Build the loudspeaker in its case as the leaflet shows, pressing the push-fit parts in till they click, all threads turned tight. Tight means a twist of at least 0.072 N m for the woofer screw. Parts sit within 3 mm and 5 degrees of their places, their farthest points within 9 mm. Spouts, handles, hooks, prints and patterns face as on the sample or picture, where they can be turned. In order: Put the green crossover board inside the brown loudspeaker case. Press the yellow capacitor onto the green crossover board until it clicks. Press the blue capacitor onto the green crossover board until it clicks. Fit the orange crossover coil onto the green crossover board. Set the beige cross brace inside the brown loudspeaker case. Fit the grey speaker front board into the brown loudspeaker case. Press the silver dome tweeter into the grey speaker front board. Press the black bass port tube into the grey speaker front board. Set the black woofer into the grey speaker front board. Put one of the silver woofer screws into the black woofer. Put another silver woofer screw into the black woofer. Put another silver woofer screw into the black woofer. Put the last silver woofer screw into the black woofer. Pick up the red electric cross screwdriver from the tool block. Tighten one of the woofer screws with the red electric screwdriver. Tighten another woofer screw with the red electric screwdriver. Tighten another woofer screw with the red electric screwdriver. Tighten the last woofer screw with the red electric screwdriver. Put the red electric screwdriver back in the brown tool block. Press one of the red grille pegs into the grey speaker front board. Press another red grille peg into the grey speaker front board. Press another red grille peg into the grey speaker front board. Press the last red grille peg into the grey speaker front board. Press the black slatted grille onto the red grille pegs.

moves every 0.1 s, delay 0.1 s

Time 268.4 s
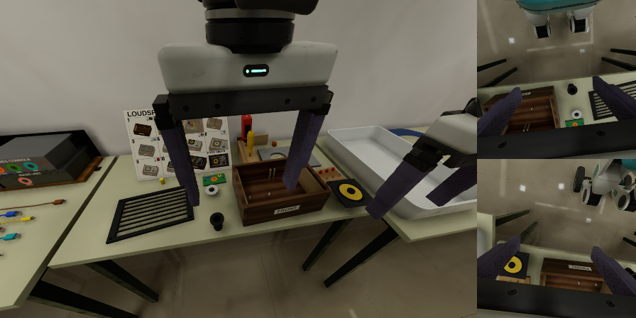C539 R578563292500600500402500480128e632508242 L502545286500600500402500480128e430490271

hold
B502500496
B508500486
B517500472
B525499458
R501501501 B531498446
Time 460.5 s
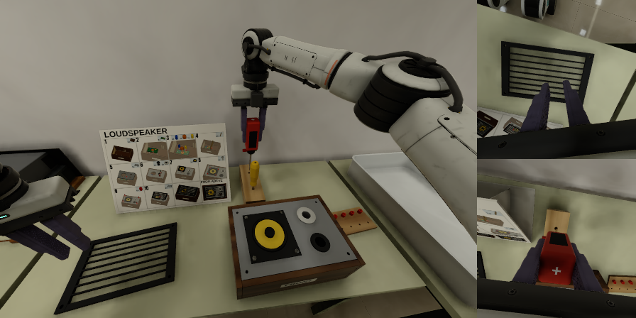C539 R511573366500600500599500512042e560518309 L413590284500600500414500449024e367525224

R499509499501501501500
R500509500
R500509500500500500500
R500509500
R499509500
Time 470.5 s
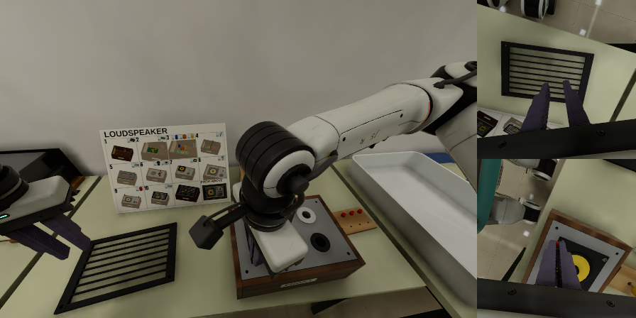C539 R509592279502600500460500591005e577519308 L413590284500600500414500449024e367525225

R494509497
R498505499
hold
hold
hold
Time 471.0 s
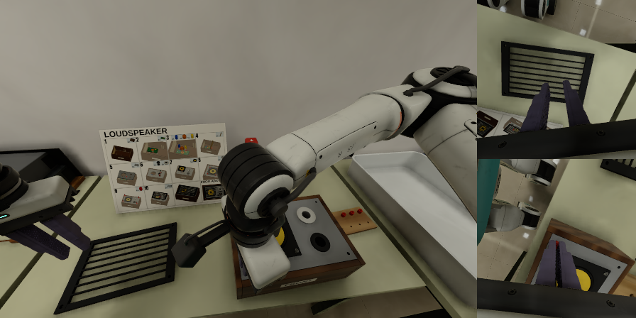C539 R505596277501600500460500592005e572520309 L413590284500600500414500449024e367525225

R501501500
R501502500499499500500
R500504500
R500505500
R500506500
R500507499
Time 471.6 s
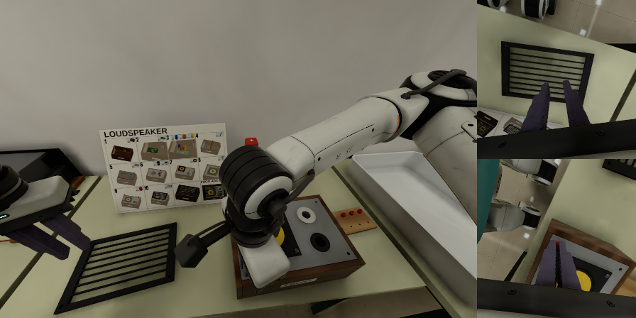C539 R505597277501600499459501591005e572522309 L413590284500600500414500449024e367525224

R500508500
R501509500
R500509500
hold
hold
R500506500
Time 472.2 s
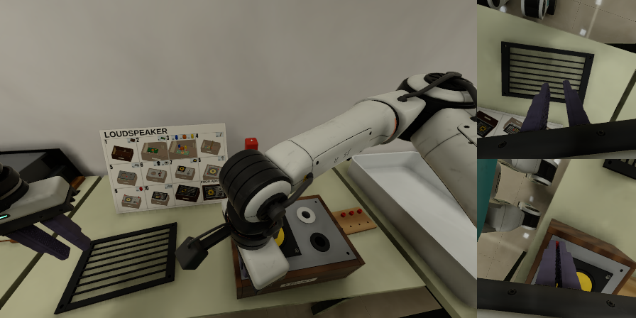C539 R505598277501600500459501591005e572522310 L413590284500600500414500449024e367525225

R500505500
R500507500
R500510500
R500515500
R500519500
R500517500
R500519500
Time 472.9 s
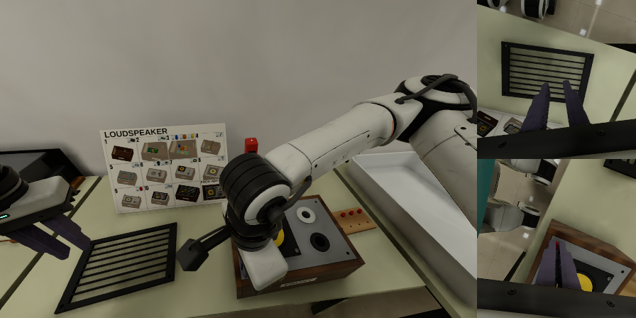C539 R505599278501600500459500591005e572523310 L413590284500600500414500449024e367525225

R500520500
hold
R500501502500500500500
hold
hold
R499501501
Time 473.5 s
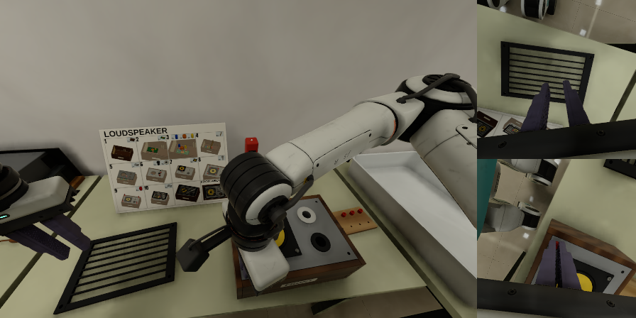C540 R505599277501600499459501591005e572523310 L413590284500600500414500449024e367525224

hold
hold
R499500501 L500501500
R499499501
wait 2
R499500501
R499501501500500500510
hold
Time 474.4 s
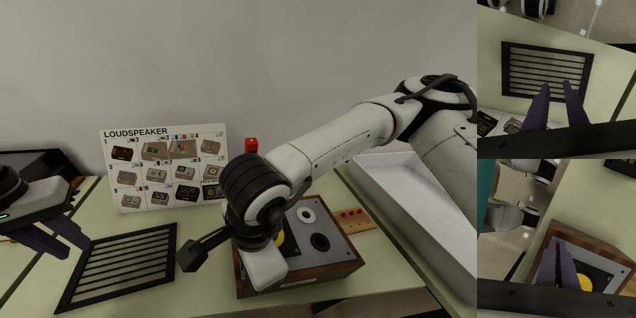C539 R505599277501600500459500591005e572523310 L413590284500600500414500449024e367525225

hold
hold
R500500501
R501497501
R503492501
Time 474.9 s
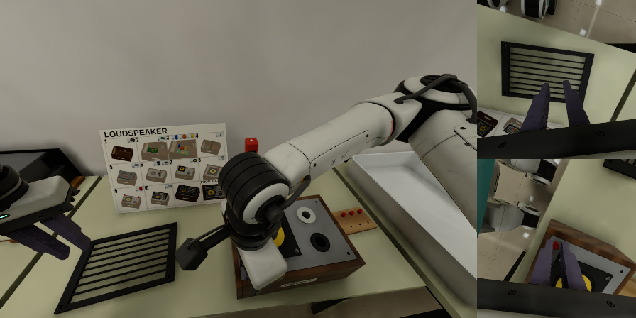C539 R505599278501600500459501591015e572523310 L413590284500600500414500449024e367525225

R508488504500501500500
R515487508500502500504
R524487513500502500500
R532488517500503500500
R539492521500504500500
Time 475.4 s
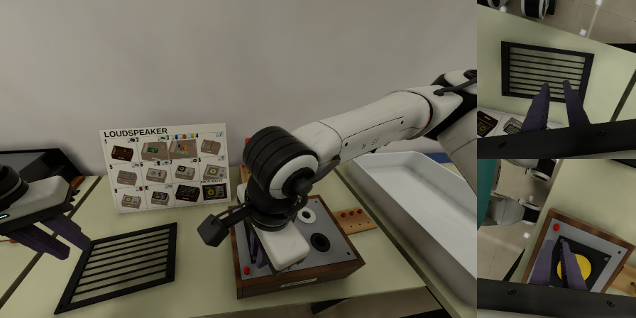C539 R513592282500600500461500592015e581521307 L413590284500600500414500449024e367525224

R543496524500504500500
R545498525500504500500e552505470
R546498525500504499500e547506468
R545499524500504499500e542510467
R545502525501505499500e538512466
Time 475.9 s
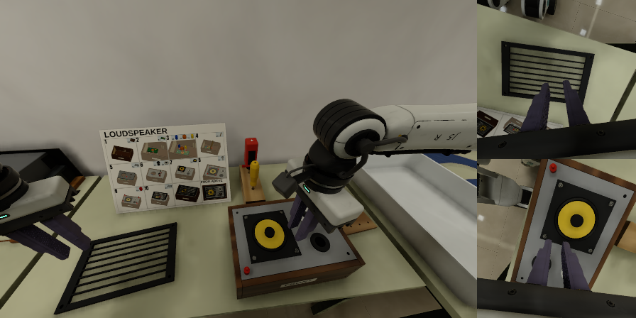C539 R537590295500600500468500595019e610524293 L413590284500600500414500449024e367525224

R545505525501505499500
R545508525500504499500
R544512524500504499500
R543515524501504499500
R543517524501504500500
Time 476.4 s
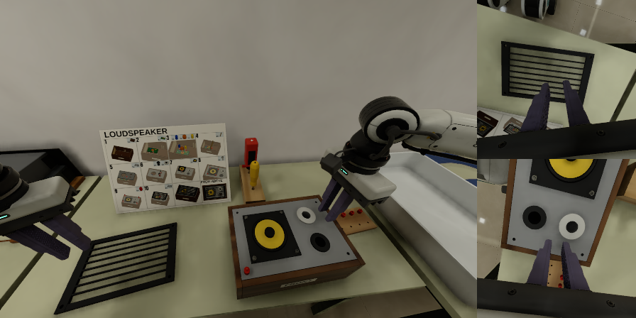C539 R561595309500600500477500597019e626531275 L413590284500600500414500449024e367525224

R543517524500504500500
R542517524501504499500
R541518523501504499500
R537520520501504500500
R531522517500503500500
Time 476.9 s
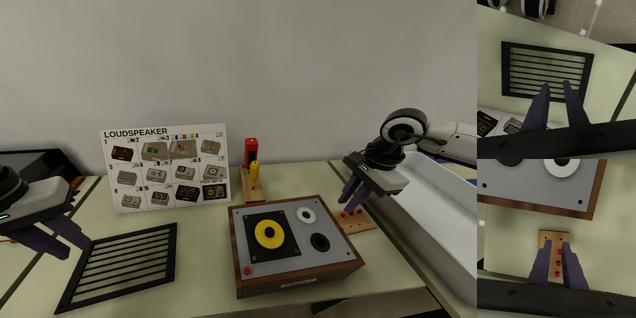C539 R584604321499600500484500599019e632536264 L413590284500600500414500449024e367525224

R522521513500502499500
R514518509501502499500
R507514504
R503511501
hold
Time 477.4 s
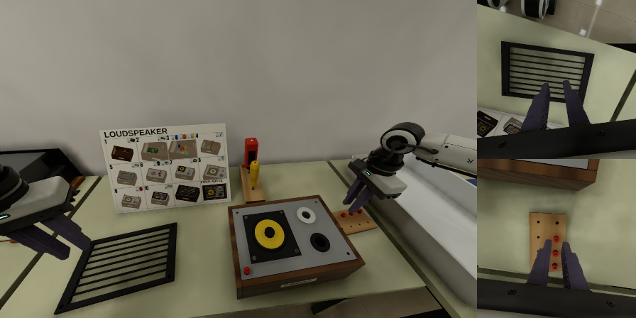C539 R593614326500600500487500599019e633537263 L413590284500600500414500449024e367525225

hold
hold
R500505500
R500511500
R500516500
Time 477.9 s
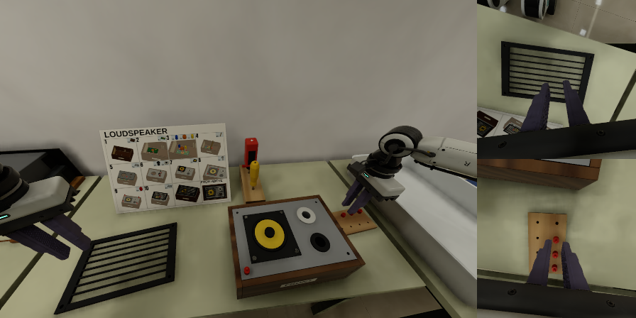C539 R593617326500600500487500599019e633538263 L413590284500600500414500449024e367525225

R500518500500499500500
R499515499
R499509500
R500504500
hold
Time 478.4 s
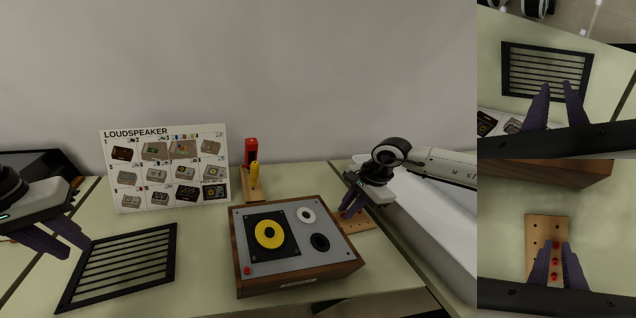C539 R593624326500600500486500599019e632539264 L413590284500600500414500449024e367525225

hold
R500499500500500500481
hold
R500500500
hold
hold
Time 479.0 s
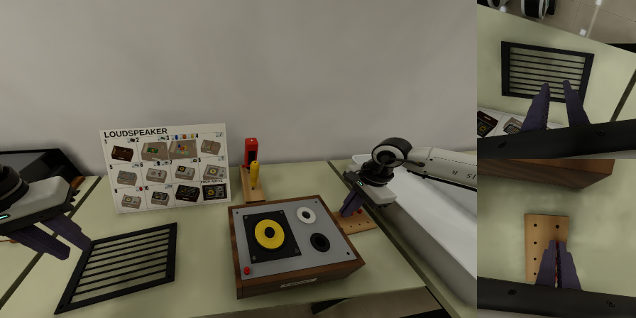C539 R593624326500600500486500599004e632539264 L413590284500600500414500449024e367525225

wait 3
R500495500
R500488500
R500478500
R498470500
R493463499500501500500
R488460498e499491503 Le500501500
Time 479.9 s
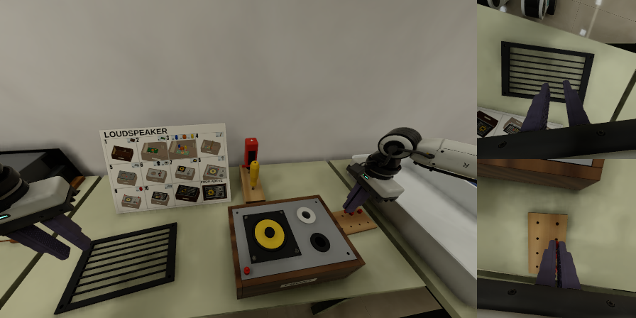C539 R593615326500600501486499599004e633538263 L413590284500600500414500449024e367525225

R478463497499502500500
R468469496499502500500
R459477495499503500500
R453481494500503500500
R450483493500503500500
